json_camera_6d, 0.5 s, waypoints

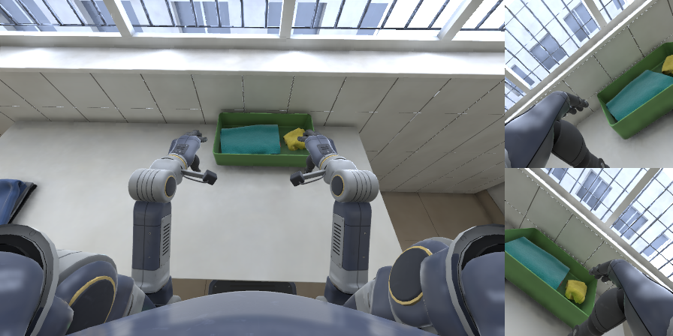R 167 -40 598, -5 16 99, -10 -98 16, 96, tips 16 -12 123, 21 105 124, 4 107 126, -13 107 121, -28 104 102. L -165 -39 596, 4 18 98, -7 98 -17, 96, tips 15 12 123, 21 -105 124, 4 -106 126, -13 -107 122, -28 -103 103. Base. Head 0 58. Camera 1487, 0 -53 -85
{"right": {"position": [0.167, -0.040, 0.598], "rotation": [-0.994, 0.087, -0.068, -0.097, -0.983, 0.156], "gripper": 0.096, "thumb": [0.016, -0.012, 0.123], "index": [0.021, 0.105, 0.124], "middle": [0.004, 0.107, 0.126], "ring": [-0.013, 0.107, 0.121], "little": [-0.028, 0.104, 0.102]}, "left": {"position": [-0.165, -0.039, 0.596], "rotation": [0.996, 0.067, -0.054, -0.075, 0.982, -0.173], "gripper": 0.096, "thumb": [0.015, 0.012, 0.123], "index": [0.021, -0.105, 0.124], "middle": [0.004, -0.106, 0.126], "ring": [-0.013, -0.107, 0.122], "little": [-0.028, -0.103, 0.103]}, "base": [0.000, 0.000, 0.000], "head": [0.000, 1.011]}

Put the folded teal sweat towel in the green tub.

{"right": {"position": [0.197, 0.001, 0.569], "rotation": [-0.997, 0.060, -0.039, -0.065, -0.990, 0.128], "gripper": 0.096, "thumb": [0.016, -0.012, 0.124], "index": [0.021, 0.106, 0.124], "middle": [0.004, 0.106, 0.125], "ring": [-0.013, 0.106, 0.121], "little": [-0.028, 0.104, 0.102]}, "left": {"position": [-0.200, 0.003, 0.568], "rotation": [0.998, 0.047, -0.034, -0.051, 0.991, -0.122], "gripper": 0.096, "thumb": [0.015, 0.013, 0.123], "index": [0.021, -0.106, 0.124], "middle": [0.004, -0.106, 0.125], "ring": [-0.012, -0.106, 0.122], "little": [-0.028, -0.104, 0.103]}, "base": [0.000, -0.001, 0.000], "head": [0.001, 1.011]}
